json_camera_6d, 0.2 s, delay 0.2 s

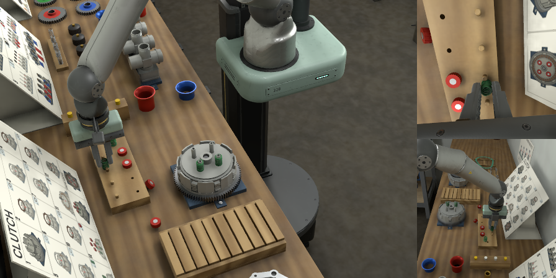R -245 48 1389, 5 73 68, -93 27 -23, 15. Base. Camera 1024, -5 -73 -68
{"arm": {"position": [-0.245, 0.048, 1.389], "rotation": [0.354, 0.625, -0.696, -0.934, 0.274, -0.228], "gripper": 0.015}, "base": [0.000, 0.000, 0.000]}

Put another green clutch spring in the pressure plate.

{"arm": {"position": [-0.245, 0.037, 1.378], "rotation": [0.352, 0.625, -0.696, -0.935, 0.273, -0.228], "gripper": 0.000}, "base": [0.000, 0.000, 0.000]}
